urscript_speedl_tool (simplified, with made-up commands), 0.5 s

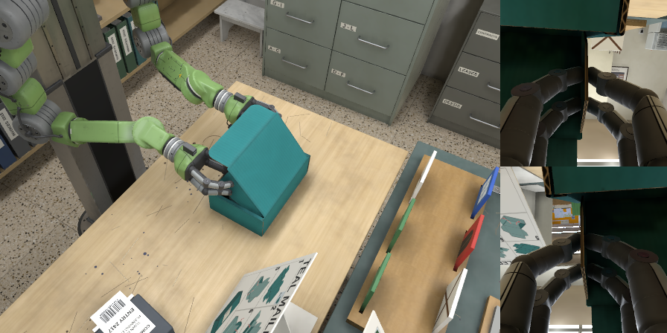R -39 801 601, 82 14 -55, 56 -3 83, 0, tips 18 -6 146, 18 7 145, -18 8 146, -18 -5 146. L 79 803 793, 86 14 -49, 49 3 87, 0, tips 18 7 146, 18 -6 146, -18 -7 146, -18 6 146. Base. Camera 934, 1 77 64, 100 -1 0

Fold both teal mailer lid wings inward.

right: speedl(in_tool([0.006, 0.002, -0.003, -0.01, -0.04, -0.01]), a=5)
right: rq_move(255)
right: set_thumb([0.000, 0.000, 0.000])
right: set_index([0.000, 0.000, 0.000])
right: set_middle([0.000, 0.000, 0.000])
right: set_ring([0.000, 0.000, 0.000])
left: speedl(in_tool([0.006, -0.003, -0.004, 0.01, -0.05, 0.01]), a=5)
left: rq_move(255)
left: set_thumb([0.000, 0.003, 0.003])
left: set_index([0.000, -0.005, 0.003])
left: set_middle([0.000, -0.006, 0.004])
left: set_ring([0.000, 0.007, 0.003])
set_base([0.000, 0.000, 0.000])
